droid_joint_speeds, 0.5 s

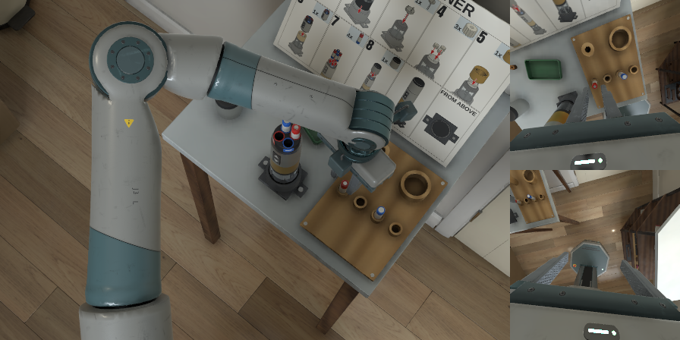R joints 126 20 -80 109 -50 98 -84, 398 -20 330, 0 0 -100, 0 -100 0, 128. L joints -47 123 42 112 107 -73 53, 534 391 80, 0 0 -100, 17 -99 0, 30. Torso joints 619. Camera 202 125 1253, 16 29 -94, 87 -50 -1

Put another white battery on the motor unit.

[0.00, 0.00, 0.00, 0.00, 0.00, 0.00, 0.00, 0.00, -0.04, 0.00, -0.02, 0.01, -0.04, 0.05, 0.01, 0.77, 0.000]
